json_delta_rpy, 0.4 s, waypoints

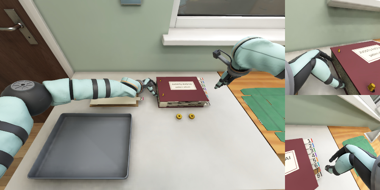R 588 -362 105, -2 24 -97, 43 -87 -23, 6, tips 13 26 104, 13 51 105, 5 37 62. L 655 -90 19, 0 -71 -71, -100 0 0, 48, tips 11 2 104, 12 -81 106, 5 -37 62. Base. Head -2 31. Camera 247 -3 456, 64 -3 -76, -3 -100 1

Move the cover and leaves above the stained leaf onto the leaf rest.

{"right": {"position": {"x": 9.7, "y": -10.7, "z": -18.9}, "rotation": {"roll": 4.7, "pitch": 5.7, "yaw": -18.3}, "grip": 0.06, "thumb": {"thumb_x": -1.0, "thumb_y": 0.3, "thumb_z": 0.3}, "index": {"index_x": -0.8, "index_y": 1.1, "index_z": 0.3}, "middle": {"middle_x": -0.6, "middle_y": 0.0, "middle_z": 0.1}}, "left": {"position": {"x": -0.2, "y": -8.9, "z": 6.1}, "rotation": {"roll": -5.1, "pitch": -0.2, "yaw": -0.1}, "grip": 0.57, "thumb": {"thumb_x": 2.2, "thumb_y": -1.9, "thumb_z": 0.1}, "index": {"index_x": 0.4, "index_y": 0.2, "index_z": 0.1}, "middle": {"middle_x": 0.0, "middle_y": 0.0, "middle_z": -1.0}}, "base": {"forward": -0.1, "left": 0.0, "turn_left": 0.0}}
